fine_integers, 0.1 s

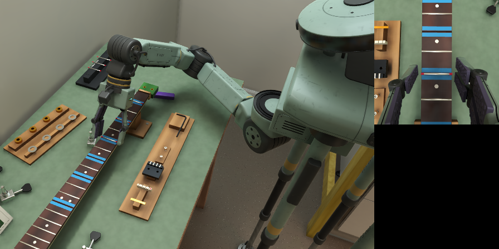R 636 218 1017, -2 47 -88, 100 5 0, 61. Base. Camera 235 775 1750, 21 -67 -71, -92 -38 9
63622,21841,101663,-18897,-19885,-4765,6050,0,0,0

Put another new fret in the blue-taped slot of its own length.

63623,21841,102611,-19085,-19735,-4813,6636,-14,-2,0
